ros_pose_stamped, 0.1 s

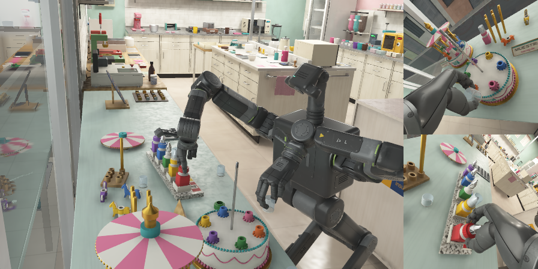R 471 -233 108, 0 0 -100, -52 -86 0, 34, tips 6 21 123, 25 67 125, 7 72 126, -10 43 56, -22 42 51. L 437 188 164, 0 0 -100, -100 -6 0, 26, tips 15 -27 124, 24 -67 125, 6 -68 125, -10 -43 56, -22 -41 51. Base. Camera 1181 862 724, -55 -76 -35, -82 57 5
right_pose: {position: {x: 0.4708, y: -0.2329, z: 0.1077}, orientation: {x: -0.963, y: 0.269, z: 0.001, w: 0.000}}
right_gripper: {position: 0.0340}
right_thumb: {thumb_x: 0.0062, thumb_y: 0.0206, thumb_z: 0.1234}
right_index: {index_x: 0.0253, index_y: 0.0668, index_z: 0.1248}
right_middle: {middle_x: 0.0066, middle_y: 0.0724, middle_z: 0.1256}
right_ring: {ring_x: -0.0100, ring_y: 0.0430, ring_z: 0.0558}
right_little: {little_x: -0.0219, little_y: 0.0420, little_z: 0.0507}
left_pose: {position: {x: 0.4365, y: 0.1881, z: 0.1638}, orientation: {x: -0.729, y: 0.684, z: 0.001, w: 0.002}}
left_gripper: {position: 0.0257}
left_thumb: {thumb_x: 0.0151, thumb_y: -0.0267, thumb_z: 0.1243}
left_index: {index_x: 0.0239, index_y: -0.0668, index_z: 0.1251}
left_middle: {middle_x: 0.0058, middle_y: -0.0680, middle_z: 0.1251}
left_ring: {ring_x: -0.0099, ring_y: -0.0431, ring_z: 0.0559}
left_little: {little_x: -0.0216, little_y: -0.0414, little_z: 0.0508}
base: {forward: 0.0000, left: 0.0000, turn_left: 0.000}

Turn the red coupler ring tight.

right_pose: {position: {x: 0.4711, y: -0.2328, z: 0.1280}, orientation: {x: -0.990, y: 0.140, z: 0.001, w: 0.003}}
right_gripper: {position: 0.0410}
right_thumb: {thumb_x: 0.0077, thumb_y: 0.0161, thumb_z: 0.1234}
right_index: {index_x: 0.0253, index_y: 0.0738, index_z: 0.1248}
right_middle: {middle_x: 0.0066, middle_y: 0.0769, middle_z: 0.1251}
right_ring: {ring_x: -0.0099, ring_y: 0.0426, ring_z: 0.0559}
right_little: {little_x: -0.0217, little_y: 0.0415, little_z: 0.0516}
left_pose: {position: {x: 0.4372, y: 0.1881, z: 0.1634}, orientation: {x: -0.729, y: 0.684, z: 0.001, w: 0.002}}
left_gripper: {position: 0.0108}
left_thumb: {thumb_x: 0.0168, thumb_y: -0.0447, thumb_z: 0.1193}
left_index: {index_x: 0.0230, index_y: -0.0584, index_z: 0.1230}
left_middle: {middle_x: 0.0062, middle_y: -0.0580, middle_z: 0.1213}
left_ring: {ring_x: -0.0100, ring_y: -0.0433, ring_z: 0.0557}
left_little: {little_x: -0.0211, little_y: -0.0409, little_z: 0.0512}
